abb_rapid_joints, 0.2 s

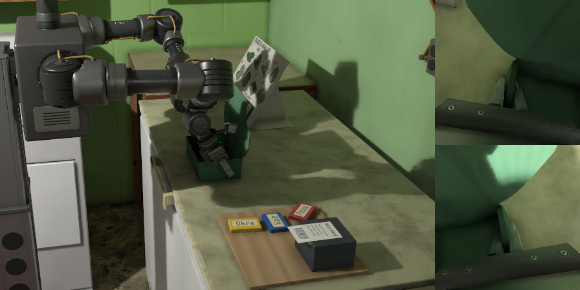R joints 91 9 -119 103 -65 -36 6, 559 -96 27, 51 -2 -86, -3 -100 0, 9. L joints 93 13 -122 106 -58 -39 -1, 569 114 30, 55 -2 -84, -3 -100 0, 13. Torso joints 838. Base. Camera 42 -1754 870, 25 88 -40, 96 -27 1
T_ROB_R: MoveAbsJ [91.0,9.0,-118.8,103.5,-64.8,-35.8,5.8], vmax, fine, tool0;
T_ROB_R: g_MoveTo 9.1;
T_ROB_L: MoveAbsJ [92.5,12.8,-122.2,106.0,-57.8,-39.1,-1.2], vmax, fine, tool0;
T_ROB_L: g_MoveTo 13.5;
Set_torso [837.6];
Set_base [0.0,0.0,0.0];

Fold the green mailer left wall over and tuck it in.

T_ROB_R: MoveAbsJ [90.4,9.1,-119.3,103.0,-63.6,-36.9,4.3], vmax, fine, tool0;
T_ROB_R: g_MoveTo 7.7;
T_ROB_L: MoveAbsJ [90.5,12.4,-123.3,103.4,-55.9,-41.1,-3.2], vmax, fine, tool0;
T_ROB_L: g_MoveTo 13.2;
Set_torso [835.7];
Set_base [-0.1,0.0,0.0];
